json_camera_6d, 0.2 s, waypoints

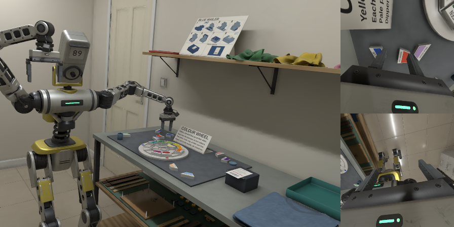R -536 -146 1178, -9 97 20, -76 7 -65, 110. L -28 118 1980, -10 97 20, -82 4 -57, 56. Base. Camera 598, 9 -97 -20
{"right": {"position": [-0.536, -0.146, 1.178], "rotation": [0.649, 0.213, -0.730, -0.755, 0.066, -0.652], "gripper": 0.110}, "left": {"position": [-0.028, 0.118, 1.980], "rotation": [0.564, 0.221, -0.796, -0.820, 0.037, -0.571], "gripper": 0.056}, "base": [0.000, 0.000, 0.000]}

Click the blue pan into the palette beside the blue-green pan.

{"right": {"position": [-0.536, -0.145, 1.179], "rotation": [0.649, 0.214, -0.730, -0.755, 0.066, -0.652], "gripper": 0.110}, "left": {"position": [-0.009, 0.122, 2.022], "rotation": [0.815, 0.197, -0.545, -0.571, 0.119, -0.812], "gripper": 0.056}, "base": [0.000, 0.000, 0.000]}
